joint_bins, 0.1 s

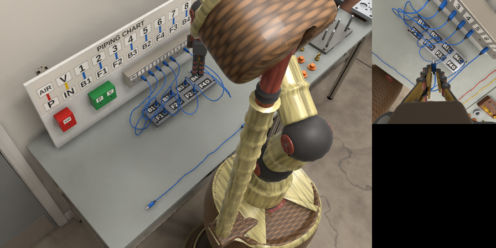R joints 7 -16 69 68 1 60 -65, 544 -60 219, -1 1 -100, 85 -53 -1, 12. Torso joints 264. Base. Camera -272 497 1287, 48 -30 -83, -50 -87 2

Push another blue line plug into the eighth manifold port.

133 142 122 116 127 131 148 0 128 128 128 128
